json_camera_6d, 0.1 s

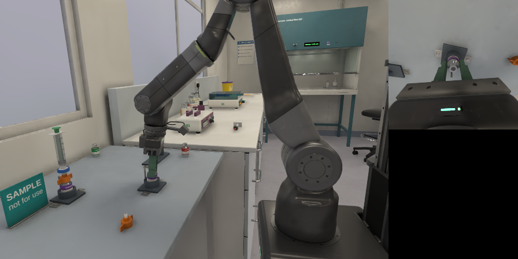R -130 131 766, -10 97 23, 1 24 -97, 30. Camera 355, -4 -97 -23
{"arm": {"position": [-0.130, 0.131, 0.766], "rotation": [0.995, 0.096, 0.030, 0.007, 0.235, -0.972], "gripper": 0.030}}

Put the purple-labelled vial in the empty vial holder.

{"arm": {"position": [-0.128, 0.135, 0.767], "rotation": [0.996, 0.088, 0.025, 0.004, 0.233, -0.973], "gripper": 0.000}}
